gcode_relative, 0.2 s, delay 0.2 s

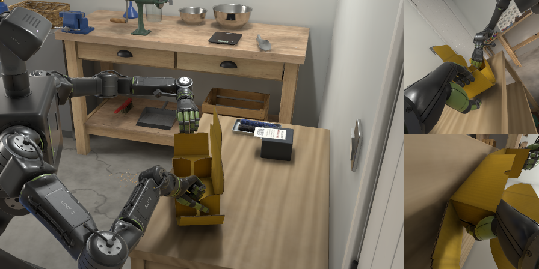R 514 -106 32, 75 -20 -63, 13 98 -16, 0, tips 13 38 124, 17 50 125, 6 46 63, -10 43 56, -22 42 51. L 494 239 99, -3 -58 -82, 6 81 -58, 44, tips 15 -17 124, 21 -76 125, 4 -77 125, -13 -77 122, -27 -79 109. Base. Camera 307 -1212 871, 15 87 -47, 99 -16 3

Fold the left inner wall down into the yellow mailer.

T2 G91 G1 X-1.4 Y-24.5 Z9.4 A0.0 B0.0 C0.0 S44.0
